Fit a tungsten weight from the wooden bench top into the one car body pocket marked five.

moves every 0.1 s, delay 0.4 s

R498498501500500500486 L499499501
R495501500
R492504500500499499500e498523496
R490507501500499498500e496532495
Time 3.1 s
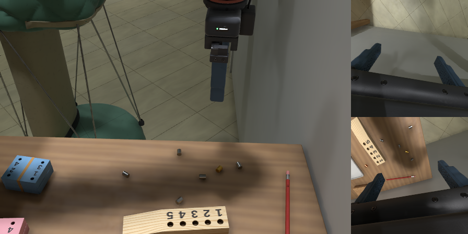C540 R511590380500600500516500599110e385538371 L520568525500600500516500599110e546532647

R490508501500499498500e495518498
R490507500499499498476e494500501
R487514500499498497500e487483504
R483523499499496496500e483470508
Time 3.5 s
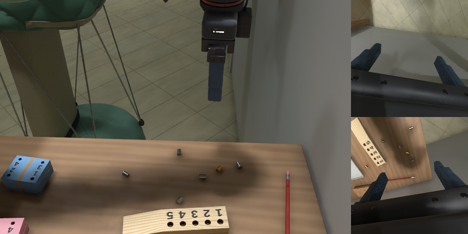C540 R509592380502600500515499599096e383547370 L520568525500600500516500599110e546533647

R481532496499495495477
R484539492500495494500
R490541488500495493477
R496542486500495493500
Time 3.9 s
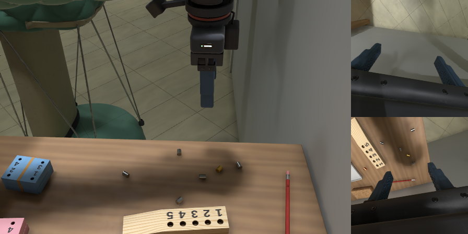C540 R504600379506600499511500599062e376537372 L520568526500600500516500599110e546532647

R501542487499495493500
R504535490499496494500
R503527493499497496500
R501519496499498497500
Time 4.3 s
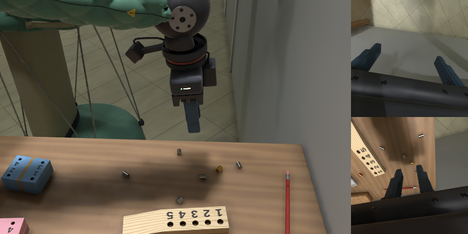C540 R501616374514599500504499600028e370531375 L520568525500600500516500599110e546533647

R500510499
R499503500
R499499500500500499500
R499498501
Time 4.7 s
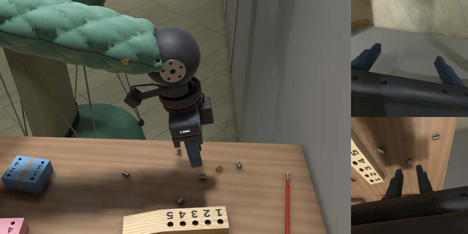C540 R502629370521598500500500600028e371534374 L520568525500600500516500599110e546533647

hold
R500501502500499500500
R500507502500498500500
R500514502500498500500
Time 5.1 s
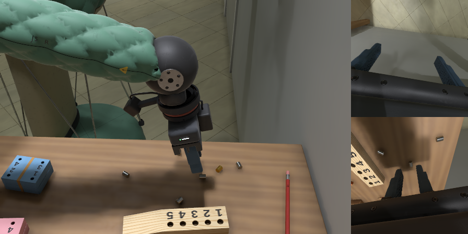C540 R502631370522598500499500600028e371534374 L520568525500600500516500599110e546533647

R500516502500498500500
R500516502500498500494
R500513502500498500500
R499510501500499500489
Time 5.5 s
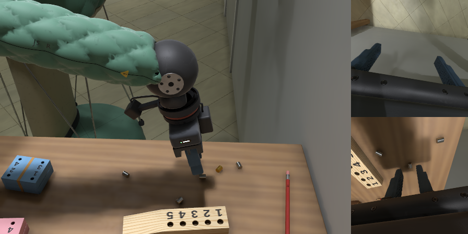C540 R503634370522598501497500600028e372536373 L520568525500600500516500599110e546533647

R499506501
R499502501
R499500501
R499499501499500500483
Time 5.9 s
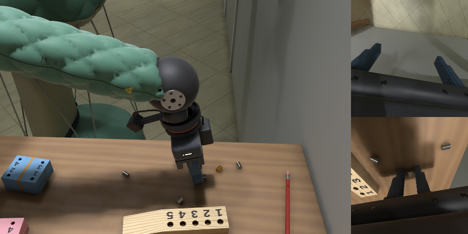C540 R503641371521598502495500600017e373539372 L520568525500600500516500599110e546533647

hold
R499499501500500500500
hold
hold
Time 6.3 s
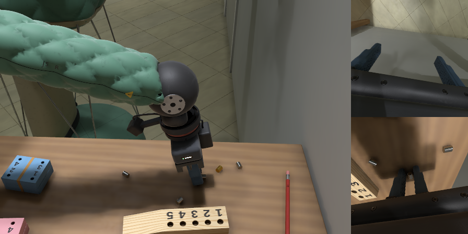C540 R503642371521598501495500600009e373540372 L520568525500600500516500599110e546533647

hold
R499494501
R499488501
R499478500496497502500
R499471499493493505500
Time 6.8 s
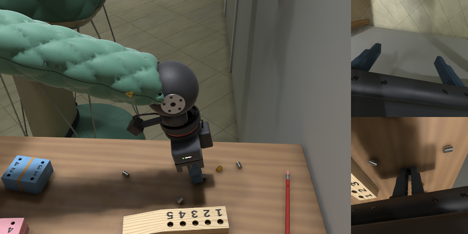C540 R503642371521598501495500600009e373540372 L520568525500600500516500599110e546533647

R498469498490490508500
R498472497488489510500
R497478495487489510500
R496483493488489510500
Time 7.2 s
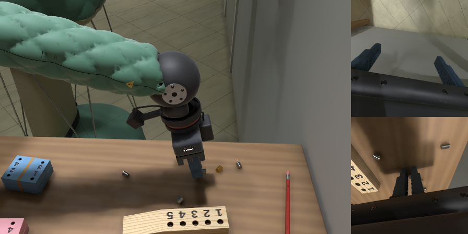C540 R503633370517598496488506599009e373538373 L520568525500600500516500599110e546533647

R495488491488488510500
R494492491487488510500
R494494490487488509500
R493494490487488509500
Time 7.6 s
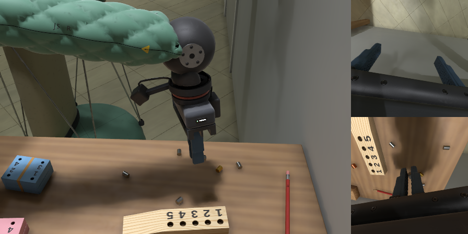C540 R502625367505598481470520593009e375540372 L520568525500600500516500599110e546533647

R493495489487488510500
R493496488488489510500
R493497487488489510500
R492496487487488509500
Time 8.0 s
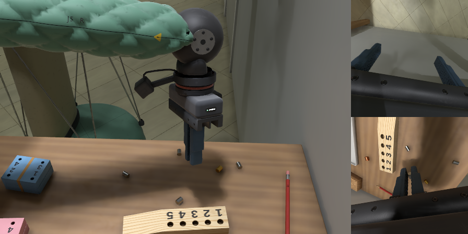C540 R499623363497593463452531582009e378543371 L520568525500600500516500599110e546533647

R492497487487488509500
R492496487487488510500
R492497487487488510500
R493497486487488509500
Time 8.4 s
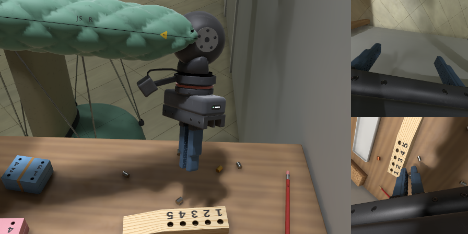C540 R497623358492585449436535569009e380544370 L520568525500600500516500599110e546533647

R493497487488488509500
R492497488488489510500
R492497489488489510500
R493497489487488509500
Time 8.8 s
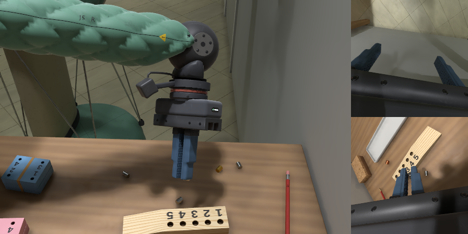C540 R494622351492572431419536547009e381540371 L520568525500600500516500599110e546533647

R494496489487488509500
R494497490488488510500
R495498491488488510500
R495499492488488509500
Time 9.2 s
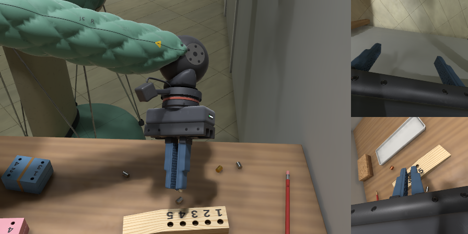C540 R492622346494559419409531529009e382534372 L520568525500600500516500599110e546533647

R496499494487488509500
R496499495487488509500
R497502497488489509500
R498504498489489509500
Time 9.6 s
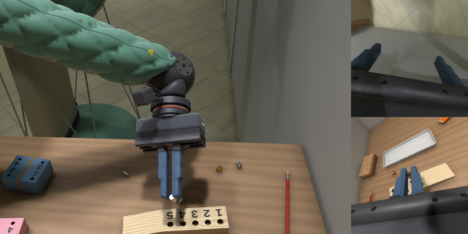C540 R490622342502544410403521508009e384528373 L520568525500600500516500599110e546533647

R499507500490490508500
R499509500492492506500
R499510501495496503500
R499508501
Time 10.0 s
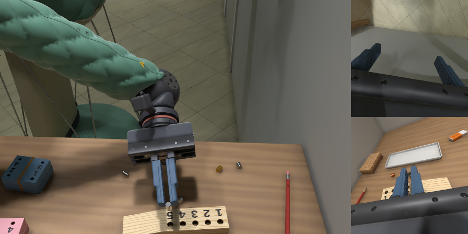C540 R489624340514527405401505487009e388524374 L520568525500600500516500599110e546533647

R499505501
R499502501500500500500
hold
hold
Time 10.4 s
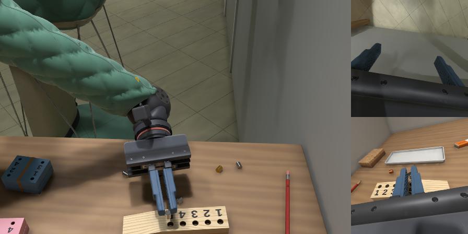C540 R489628340518522404402500481009e390527373 L520568525500600500516500599110e546533647

R499498501
hold
hold
hold
hold
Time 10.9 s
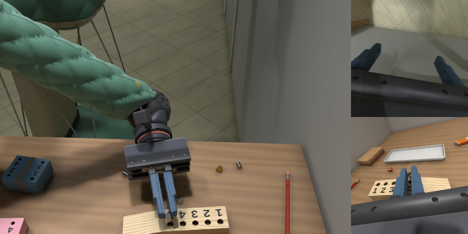C540 R489629340518522404402500482009e390529373 L520568525500600500516500599110e546533647

R498496502
hold
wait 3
R500499501
R501500501
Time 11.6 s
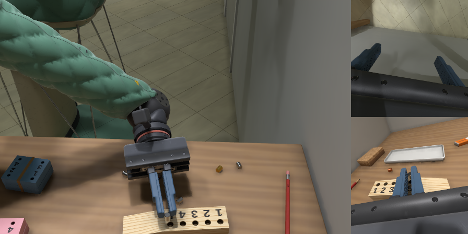C540 R489628340518522404402500482009e390528373 L520568525500600500516500599110e546533647

R502501502
R501502502
R500503501
R499503501
R499503501
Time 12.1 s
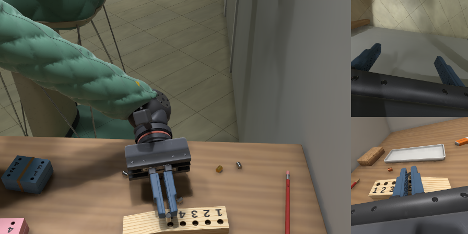C540 R490629340518522404402500482009e390530372 L520568525500600500516500599110e546533647

R499502501
R500501501
R500500501
R499501501
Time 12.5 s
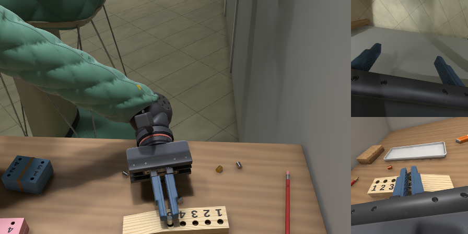C540 R490631340518522404402500482009e390532372 L520568525500600500516500599110e546533647

R499502501
hold
hold
hold
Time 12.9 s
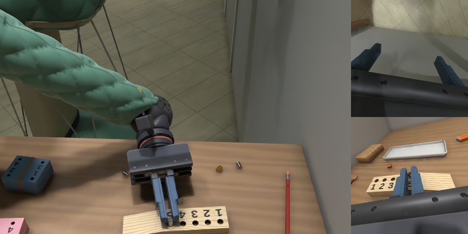C540 R490633340518522404402500482009e390534371 L520568525500600500516500599110e546533647

R499498501500500500510
R499498501
hold
hold
R499497501500500500508
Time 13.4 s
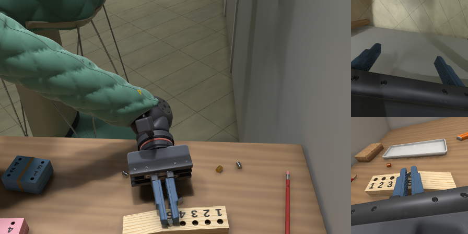C540 R490633340518522404402500482009e390534371 L520568525500600500516500599110e546533647

R499495501
R499491501500500500514e503499500
R499481501
R499470501499500500515
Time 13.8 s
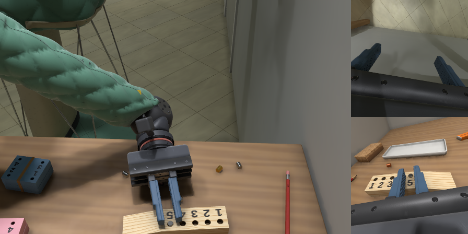C540 R490633340518522404402500482026e390534371 L520568525500600500516500599110e546533647

R499462502
R499460502500500500504
R499465501
R499475501
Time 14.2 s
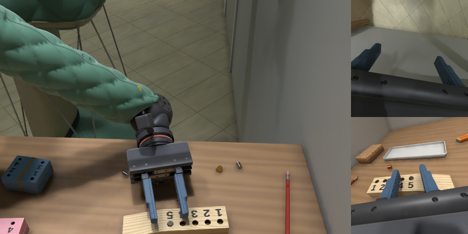C540 R490627340518522404402500482056e391527373 L520568525500600500516500599110e546533647

R499485501
hold
hold
hold
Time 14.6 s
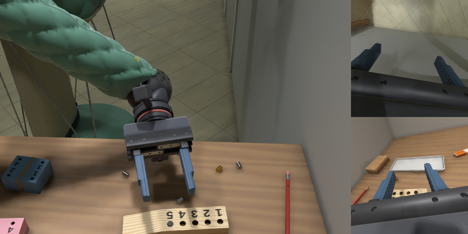C540 R490614340518522404402500481060e389514378 L520568526500600500516500599110e546533647

hold
R499497501
hold
hold
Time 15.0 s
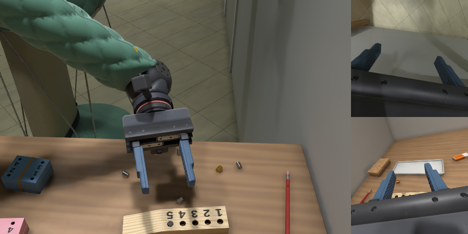C540 R490612340518522404402500482060e389513378 L520568525500600500516500599110e546533647

hold
hold
hold
hold
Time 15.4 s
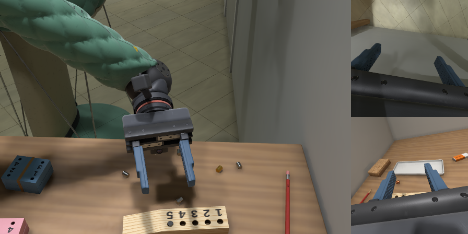C540 R490612340518522404402500482060e389513378 L520568525500600500516500599110e546533647

hold
hold
hold
hold
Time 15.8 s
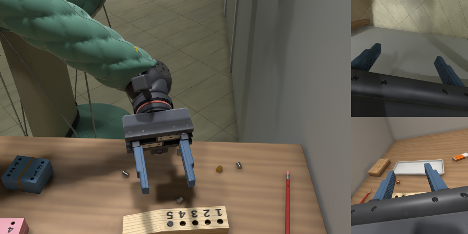C540 R490612340518522404402500482060e389513378 L520568525500600500516500599110e546533647

hold
hold
hold
hold
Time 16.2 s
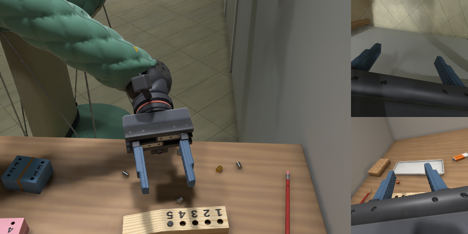C540 R490612340518522404402500482060e389513378 L520568525500600500516500599110e546533647

done
